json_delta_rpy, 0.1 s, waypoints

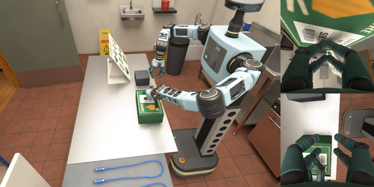R 399 -150 172, 9 1 -100, -100 2 -9, 29, tips 18 -22 131, 19 22 131, -19 23 131, -19 -23 131. L 472 -18 108, 17 -69 -70, 97 24 0, 0, tips 18 4 130, 19 -5 130, -19 -4 130, -19 5 130. Base. Camera 636 775 834, -10 -74 -66, -99 12 2

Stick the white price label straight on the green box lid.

{"right": {"position": {"x": 1.2, "y": -0.5, "z": -1.0}, "rotation": {"roll": -0.3, "pitch": 0.0, "yaw": -0.1}, "index": {"index_x": 0.0, "index_y": 0.4, "index_z": -0.5}, "middle": {"middle_x": 0.0, "middle_y": 0.4, "middle_z": 0.1}}, "left": {"position": {"x": -15.7, "y": 2.2, "z": 4.6}, "rotation": {"roll": 0.8, "pitch": 0.8, "yaw": -0.4}, "thumb": {"thumb_x": 0.0, "thumb_y": -21.1, "thumb_z": -13.3}, "index": {"index_x": 0.0, "index_y": 33.0, "index_z": -23.1}, "middle": {"middle_x": 0.0, "middle_y": 30.1, "middle_z": -21.8}, "ring": {"ring_x": 0.0, "ring_y": -30.2, "ring_z": -21.7}}, "base": {"forward": -0.2, "left": 0.0, "turn_left": 0.0}}
